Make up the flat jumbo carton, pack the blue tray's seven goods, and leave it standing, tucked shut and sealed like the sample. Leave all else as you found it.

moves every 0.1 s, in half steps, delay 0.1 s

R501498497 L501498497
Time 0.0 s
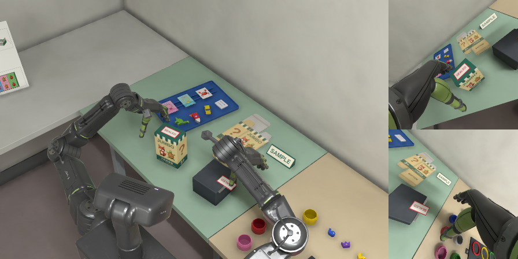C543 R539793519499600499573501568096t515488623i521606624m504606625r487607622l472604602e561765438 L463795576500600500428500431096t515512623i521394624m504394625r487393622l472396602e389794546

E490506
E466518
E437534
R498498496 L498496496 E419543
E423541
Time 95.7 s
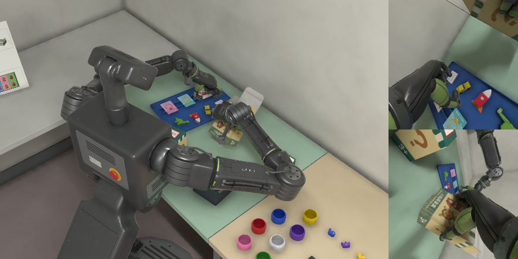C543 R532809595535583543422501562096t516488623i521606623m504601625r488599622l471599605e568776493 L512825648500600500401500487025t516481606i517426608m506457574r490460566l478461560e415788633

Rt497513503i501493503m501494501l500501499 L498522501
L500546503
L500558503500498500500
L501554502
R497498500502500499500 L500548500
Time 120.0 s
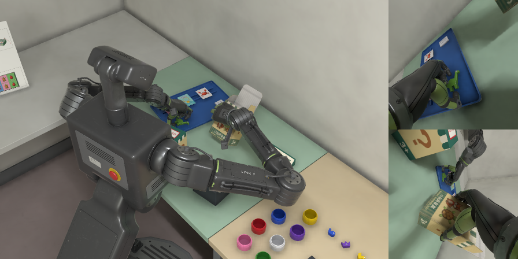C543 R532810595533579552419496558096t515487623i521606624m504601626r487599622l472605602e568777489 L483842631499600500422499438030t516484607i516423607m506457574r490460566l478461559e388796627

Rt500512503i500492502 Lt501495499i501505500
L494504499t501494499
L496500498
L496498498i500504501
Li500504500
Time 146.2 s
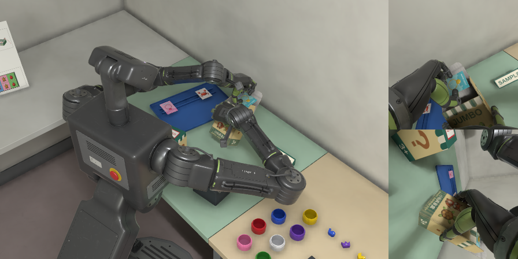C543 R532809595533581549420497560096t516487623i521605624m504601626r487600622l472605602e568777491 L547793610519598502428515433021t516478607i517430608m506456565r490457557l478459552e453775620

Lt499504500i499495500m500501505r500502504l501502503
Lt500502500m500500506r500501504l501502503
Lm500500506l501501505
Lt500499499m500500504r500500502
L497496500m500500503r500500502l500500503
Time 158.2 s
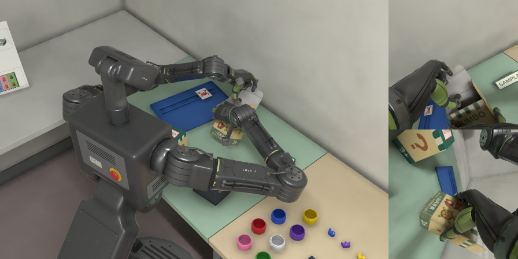C543 R532809595530583547420495560096t516487623i521606624m504602626r487601622l472606601e568774491 L547787611519598501427515433036t515488616i515418617m506457572r490460565l479461558e454773620

L455482579499506506500
L445498592499506508500
Rr500497501 L440506596499508508500e439500538
Rl499500500 L439506597501508507500e437494537
L440510596501506507500e441502529
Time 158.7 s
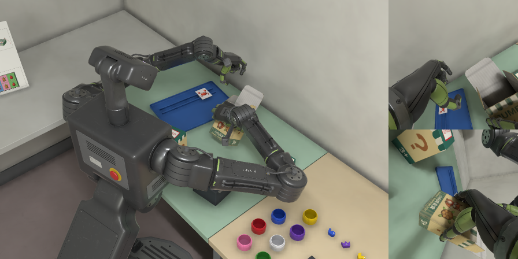C543 R532809595530583547420495560096t516487623i521605624m504601626r487600622l472603603e568774491 L535784632513599500423510437040t515491616i515416616m506457574r491460566l478461559e442771629

L445518589501506507500e451506521
L451534580501506507500
L458550569501506507500
L462564561
L463568557501504504500
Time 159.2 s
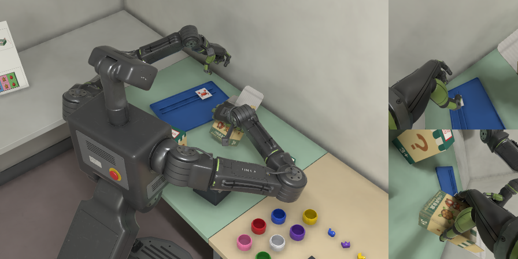C543 R532809595530583547420495560096t516487623i521605624m504601626r487600622l472602604e568774490 L522790653507600500419505442040t515491616i515416616m506457574r491460566l478461559e428773634

L465570556501504504500
L467572554501504504500
L467570552501504504500
L466564550501504504500
L472552542
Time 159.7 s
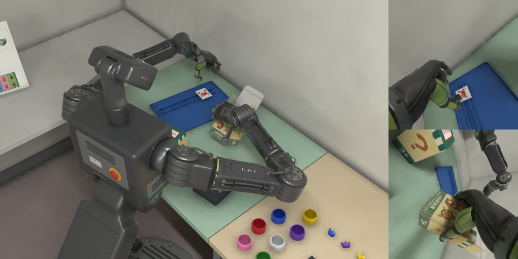C543 R532809595530583547420495560096t516487623i521605624m504601626r487600622l472602604e568774490 L512811669501600500416501446040t515491616i515416616m506457574r490460566l478461559e420781634

L481538531501502502500
Rt498512503m500492500r501498500l501501499 L490522516
L494506505
hold
hold
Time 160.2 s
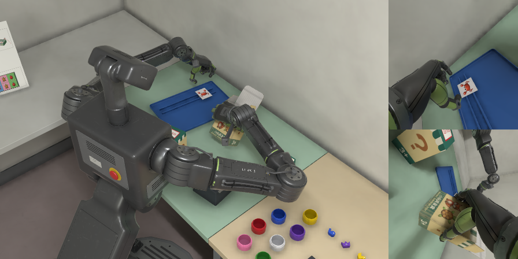C543 R532809595530583547420495560096t516487623i521605624m504601626r487600622l473602604e568774490 L507821677500600500415500447040t515491616i515416616m506457574r490460566l478461559e418784634

Rl499501500
Lt501501501i500499502
Lt501504504i499494505
Rt499512503i499492502l500503498 Lt502512507i500487507
Rl500504498 Lt500517506i500483505
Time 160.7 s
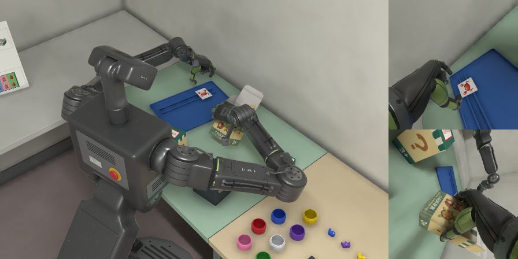C543 R532809595530583547420495560096t515487623i521605624m504601626r487600622l472603603e568774490 L507821677500600500415500447045t516494618i514411620m506457574r490460566l478461559e418784634

Ri499493502m500494500l500502499 Lt499515503i501487502
hold
Ri500493502l500498501 L499498498t501505500
Lt500502500i500499500
hold
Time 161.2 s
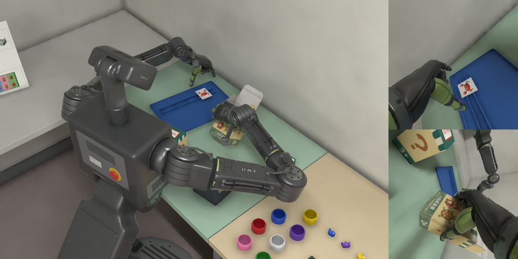C543 R532809595530583547420495560096t515488623i521605624m504601626r487600622l472604602e568774490 L507821676500600500415500447071t516512623i515395624m506457574r490460566l478461559e418784634

Rt500511503l500502499 L499500498t499484502i500517502
L499508498t500489501i500512502
L499514498t500487500i500512500
Rl500499501 L499516498t500491499i500508499
L499516498t500495500i500504500
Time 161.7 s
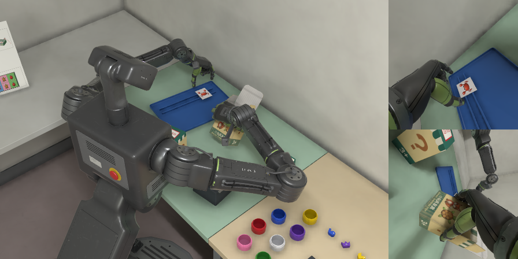C543 R532809595530583547420495560096t515487623i521605624m504601626r487600622l472606601e568774490 L507823676500600500415500447052t515499624i515408626m506457574r490460566l478461559e418785633

L499516498t500497500i500502500
L499514498t500493500i500506500m500500499r500500498l501500499
L499514498t500497500i500503500m499500500r499500500l501500500
L499514498t500496500i500504500m500500499r500500499
L499514498t500501500i500499500m500500501r500500501l500500501
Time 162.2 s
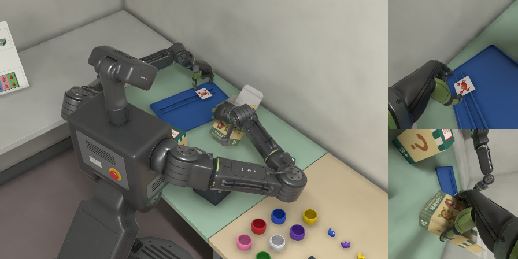C543 R532809595530583547420495560096t516487623i521605624m504601626r487600622l472605602e568774490 L507828676500600500415500447039t515490624i515416625m506457574r490460566l479461559e418787633

L499516498i500499500e502500499
L499516498
L497516500
L498520497
L499520498
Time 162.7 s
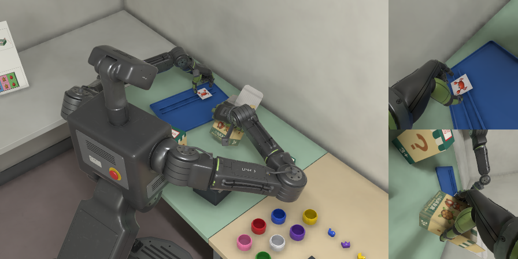C543 R532809595530583547420495560096t516487623i521605624m504601626r487600622l472605602e568774490 L507833676500600500415500447040t515491624i515416625m506457575r490460566l479461560e418788632

L499520498
L499518498
L499514498
L499508498
hold
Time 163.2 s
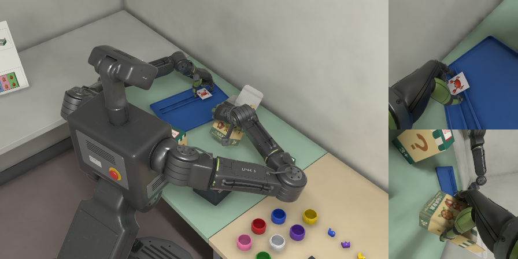C543 R532809595530583547420495560096t516487623i521605624m504601626r487600622l472605602e568774490 L507838676500600500415500447040t515491624i515416625m506456575r490460566l479461560e419790631

hold
hold
L497498500
Lt500501500
L496498501
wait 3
L497500500t499500500
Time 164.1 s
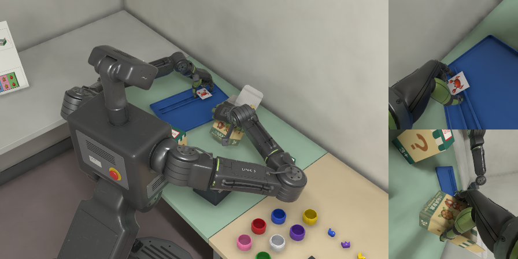C543 R532809595530583547420495560096t516487623i521605624m504601626r487600622l472605602e568774490 L507838676500600500415500447040t515491624i515416625m506456575r490460566l479461560e418790631

L497502500
hold
Li500499500
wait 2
L499500498t500495500i500505500
L499498498
Rt500512503m501493500r499498500 Li500505500
L497498500t500496500i500505500
Lt500496500i500505500
hold
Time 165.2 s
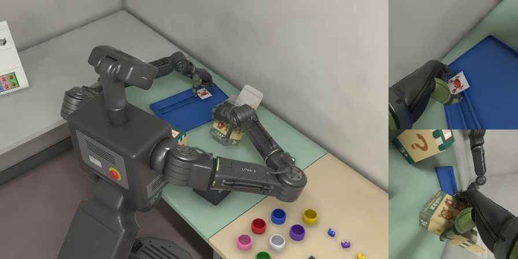C543 R532809595530583547420495560096t516488623i521605624m504601626r487600622l472605602e568774490 L507838677500600500415500447034t515487624i515420625m506456575r490460566l479461560e419790631

Lt500501500i500501500
Lt499500500i500501500m500500499r500500499
Lt500499500m500500498l500500499
Lr500500498
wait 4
L500498497
Rr501497501
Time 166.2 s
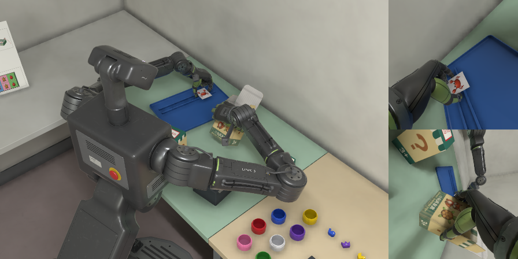C543 R532809595530583547420495560096t516488623i521605624m504601626r486600622l472605602e568774490 L507838677500600500415500447032t515486624i515423625m506456573r490460564l479461559e418790631

hold
Ll500500499
hold
Rr500498500 Lt500498500
L499494498
L499486498i500502500
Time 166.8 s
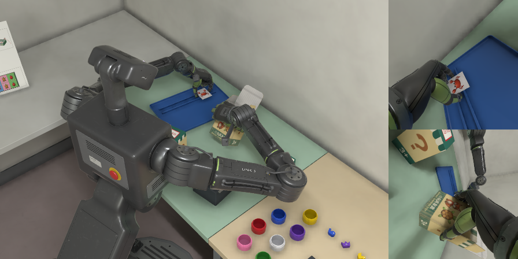C543 R532809595530583547420495560096t516488623i521605624m504601626r487600622l472605602e568774490 L507838676500600500415500447032t515486624i515422625m506456573r490460564l478461558e419790631

L497476500
L497470500
L499468496
L503466490499500498500
L508450484499498498500
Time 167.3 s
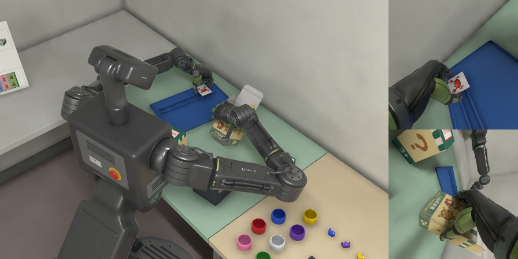C543 R532809595530583547420495560096t516488623i521605624m504601626r487600622l472605602e568774490 L507832676500600500415500447031t515486624i515423625m506457573r490460564l478461558e418788632

L511430476
L518416465500498497500
L522414454499496496500
L527412448499496496500e519468508
L532410441499496496500
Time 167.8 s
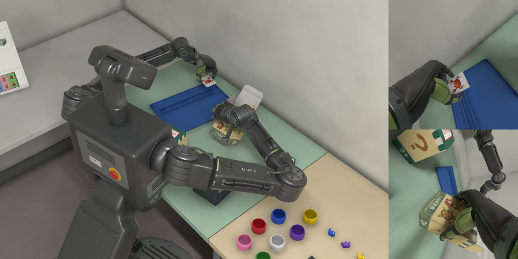C543 R532809595530583547420495560096t516488623i521605624m504601626r487600622l472605602e568774490 L512813667503600500417502445031t515486624i515423625m506457573r490460564l478461558e419783634

L533408436499494496500
L533408436501494494500
L532410437501496494500
L533412438499496496500
L533414436499494496500
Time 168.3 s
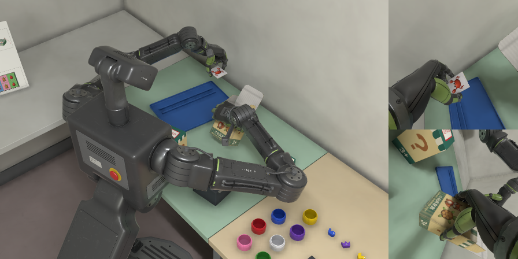C543 R532809595530583547420495560096t516488623i521605624m504601626r487600622l472605602e568774490 L522789651508600500420506441031t515486624i515423625m506457573r490460564l478461558e428774634

L535422431501494494500
L539446426499494493500
L544470420499494493500e548480477
R497498500 L547490414499494493500
L547502412499492493500
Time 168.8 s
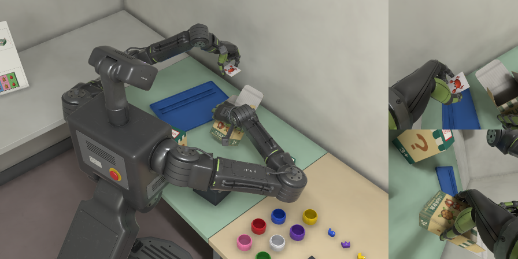C543 R532809595530583547420495560096t516488623i521605624m504601626r487600622l472605602e568774490 L534774632513599501424511436031t515486624i515423625m506457573r490460564l478461558e442765630

L546510413499492493500
L539512421501494492500
L528524439499496493500
L515536460499498496500
L504542482
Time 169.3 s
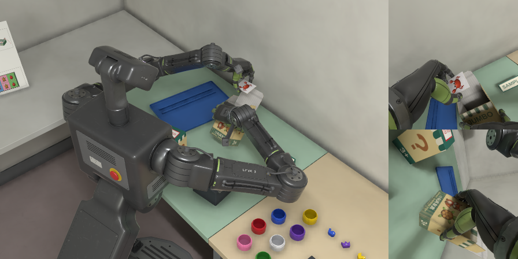C543 R532809594530583547420495560096t516488623i521605624m504601626r487600622l472605602e568774490 L546779612519598502428515432031t515486624i515423625m506457573r490460564l478461558e454767621

L497544492
L496536498
L496524498
Le497500502
hold
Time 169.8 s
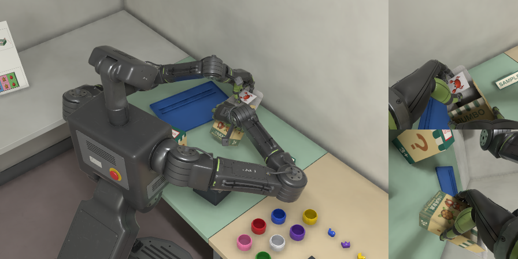C543 R532809595530583547420495560096t516488623i521605624m504601626r487600622l472605602e568774491 L546789610520598501428515432031t515486624i515423625m506457573r490460564l478461558e454774620

hold
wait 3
L496498501
hold
L496496501
hold
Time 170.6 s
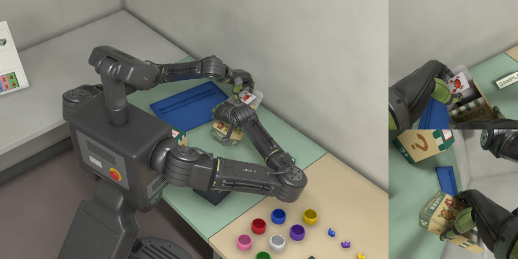C543 R532809595530583547420495560096t516488623i521605624m504601626r487600622l472605602e568774491 L546789610520598502428515432031t515486624i515423625m506457573r490460564l478461558e453773621

hold
Li500501500
L497496500t500499500
L497492500t500501500i500499500
L497490500t500504500i500497500
L497484500t500506500i500495500
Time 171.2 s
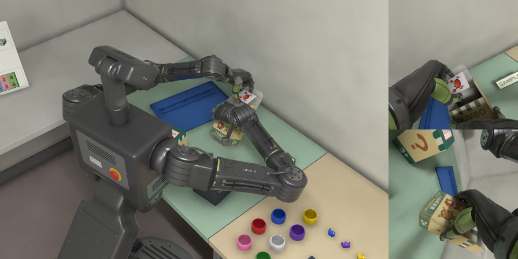C543 R532809595530583547420495560096t516488623i521605624m504601626r487600622l472605602e568774491 L546788610520598502428515432032t515486624i515422625m506457573r490460564l478461558e453773621

L498474501t500504500i500494500
L498458501i500496500m500500501r500500501l500500501
L498450501
L498464501
Lm500500501r500500501l501500501
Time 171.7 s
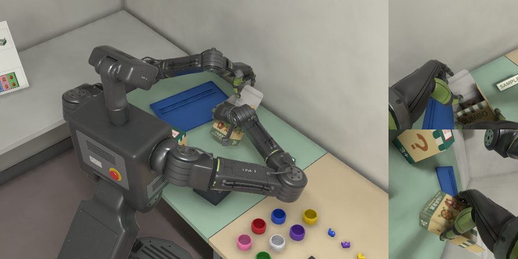C543 R532809595530583547420495560096t516488623i521605624m504601626r487600622l472605602e568774491 L546780611520598502428515432040t515491624i515416625m506457573r490460565l478461558e455768620

hold
hold
R498496501503500498500 L487494510t500512500i500488500
R500496503505500493500 L473488521t500519499i501483500
R501494504511500489500 L451482538i501484499
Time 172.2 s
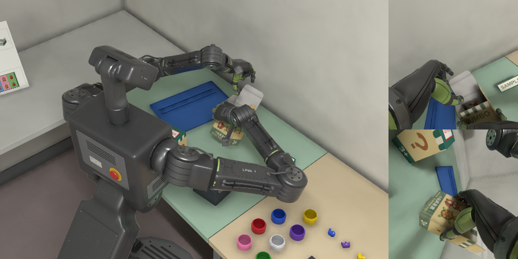C543 R532809595531582548420496560096t516488623i521605624m504601626r487600622l472605602e568774490 L545778612519598502428515432049t515497625i515409626m506457574r490460566l479461559e454767621

R503492508515500483500 L437476552i501491498
R506490508518500481500 L428474560i500497499e441492542
R510488510521500478500 L426474558
R511488511525498473500 L431478552503504500500
R514488514529498469500 L438484541506508501500
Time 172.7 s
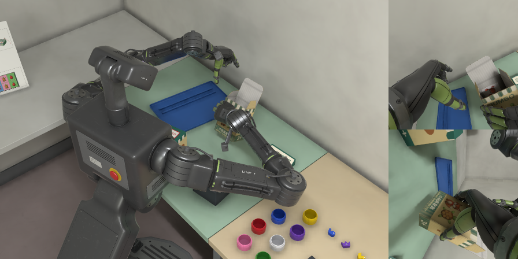C543 R535807598544567560419500559096t516488623i521605624m504601626r487600622l472605602e568776488 L528772626520598502428516432067t515510623i515399625m506457574r490460566l479461559e440767630

R516488518533500464500 L445492533506510501500
R519486518536500461500 L447498527506512501500
R521484519537498460500 L447500527507512502500
R522486521537498460500 L449498525507512502500
R520486522536500459500 L449498525506512501500
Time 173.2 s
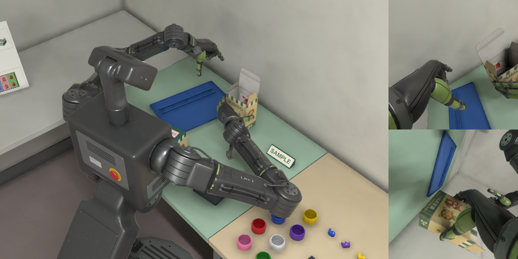C543 R541802603559528576420508559096t516488623i521605624m504601626r487600622l472605602e565785485 L513771635519598506422519441068t515510623i515398625m506457574r490460566l479461559e425769636

R519486524535500460500 L449498525507512499500
R507488525523496464500 L447500527508514501500
R491492530506494469500 L446504525510518503500
R469492538484494477500 L442506523511520501500
R449496543463492486500e531442588 L441510522513522500500
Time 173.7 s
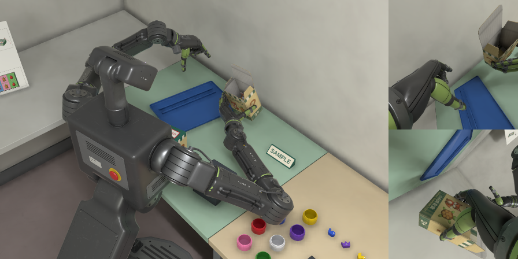C543 R543799611559495580422522559096t516488623i521605624m504601626r487600622l472605602e560795486 L500772641519598511414522454068t515510623i515398625m506457574r490460566l479461559e409772638

R439498546453492489500t498511503m499493501r501497500e528428606 L439514520513526500500
R434504545449492490500 L440522517514526502500
R435502544450492491500 L446536512517528502500
R443500540454492493500 L454548506514528502500
R457498529465494494500 L467546500511522501500
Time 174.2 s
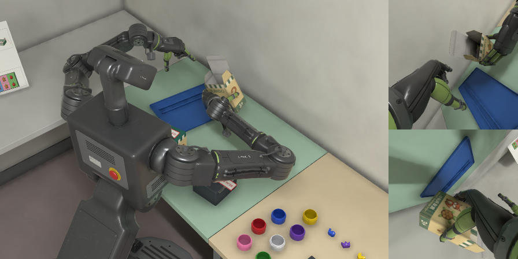C543 R528800623554521581422550539096t515486622i521605624m503601626r487600622l472605602e564778515 L486777646521596519406525477068t515510623i515398625m506457574r490460566l479461559e388776636

R472498517478496497500 L480534498508514501500
R487498506487498500500 L492518496
hold
L502498496500502500500
hold
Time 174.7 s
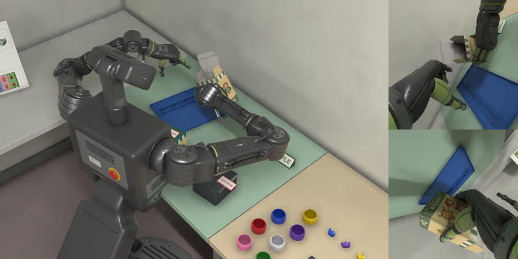C543 R520801627552535578423558526096t515486622i521606624m503602626r487600622l472605602e561770528 L480785646523595522404526490068t515510623i515398625m506457574r490460566l479461559e379778633

hold
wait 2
L502498496
R502498496
hold
hold
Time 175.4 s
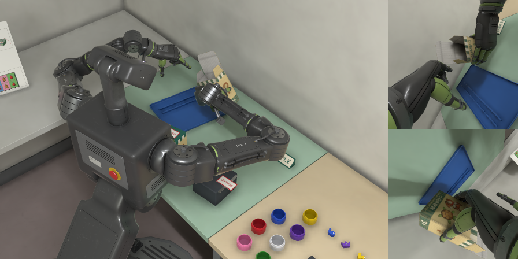C543 R521801627552535578423558526096t515486622i521606624m503602626r487600622l472605602e561770528 L481785646523595521404526490068t515510623i515398625m506457574r490460566l479461559e379778633

hold
L512524486500496500500
Rt500513503m501493500 L524546476497492500500e512520499
L533536471
L537506473
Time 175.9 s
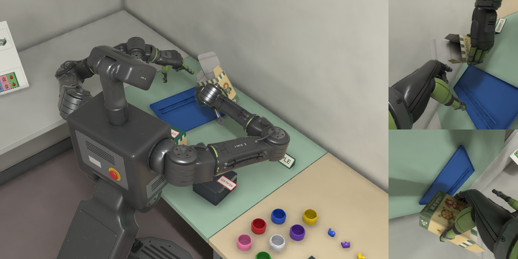C543 R521801627552535578423558526096t516487623i521605624m504601626r487600622l472605602e561770527 L484792643522595521404525487068t515510623i515398625m506457574r490460566l479461559e380781632

L539488472
L537484476
L533498477
L530512476
L525526480i501496499
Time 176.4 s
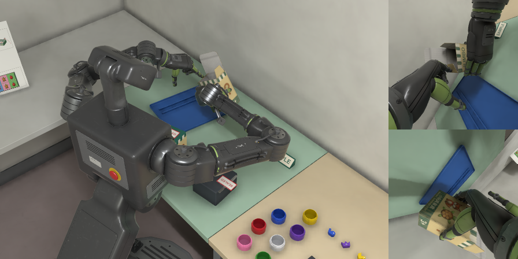C543 R521801627553535578423558526096t517489623i521605624m504601626r488599622l472605602e562770527 L494791638523595521404526486067t515510623i515399625m506457574r490460566l479461559e391783634

R499496498 L519532485i501495498
L508520491
L500502497
L491472505
L485442507
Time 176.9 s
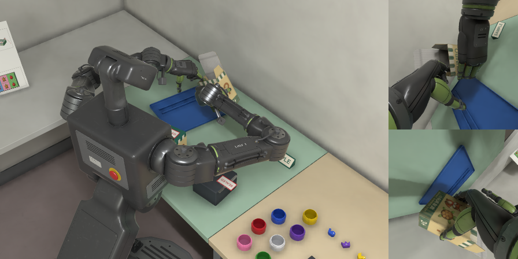C543 R521801627552535578423558526096t516489623i521605624m504601626r488600622l472605602e561770527 L497796636523595521404526487068t515510623i515398625m506457574r490460566l479461559e395786634

L494416502
L511402491i500498499
L539406475
L559426461
L562466459
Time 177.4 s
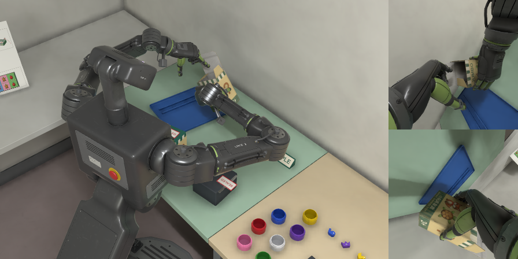C543 R521801627553535578423558526096t516489623i521605624m504601626r488600622l472605602e562770527 L501774634523595521404526487067t515510623i516400626m506457574r490460566l479461559e403776637

L550504466
L514532486
L482544506
L474546513
L483546508
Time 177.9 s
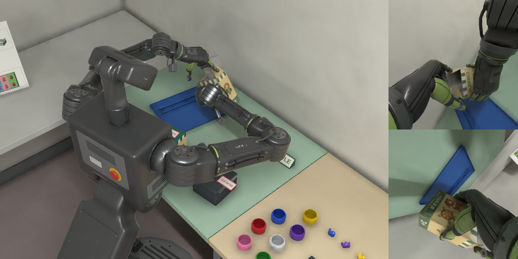C543 R521801627552535578423558526096t516489623i522605624m504601626r488600622l472605602e562770527 L507778630523595521404526487067t515510623i515399625m506457574r490460566l479461559e412776637

L499546498i500496499
L508542494
L508526491i500496498
L500504497i500497499
L485472507
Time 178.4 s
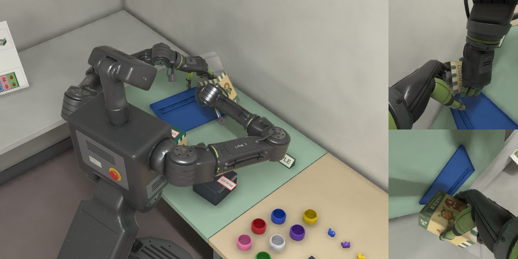C543 R521801627552535578423558526096t517489623i521605624m504601626r488600622l472605602e562770527 L507788630523595521404526487069t515510623i515396624m506457574r490460566l479461559e408783635

L471448515
L467446516496496498500i500499500
Rt498511503r499497501 L466454514490490497500i500502500
L458446515482482496500i500502501e471474508
L452436520476476496500
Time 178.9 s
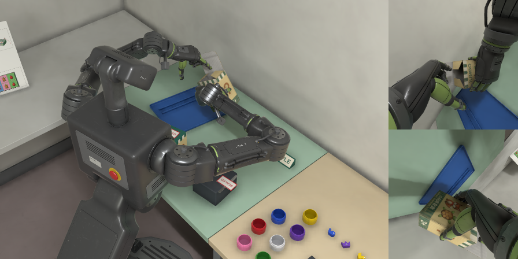C543 R521801627552535578423558526096t516488623i521605624m504601626r487600622l472605602e562770527 L499777634523596517406526481069t515510623i515396624m506457574r490460566l479461559e404778637

L465438530472472494500
L489454541468470492500
L525474557465468492500
L551486567463464491500
L563496570460462491500
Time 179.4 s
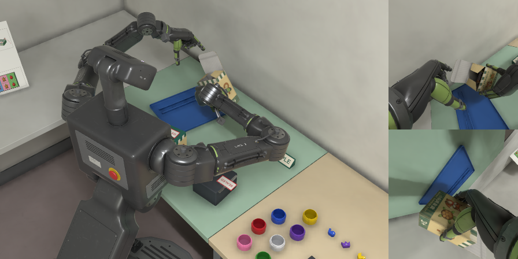C543 R521801627552535578423558526096t516487623i521605624m504601626r487600622l472605602e562770527 L497765645528596496417522448069t515510623i515396624m506457574r490460566l479461559e403772638

L563496570461462490500
L560494570461462490500
L557494569463462491500
L548496554471468492500
L537502537479476493500
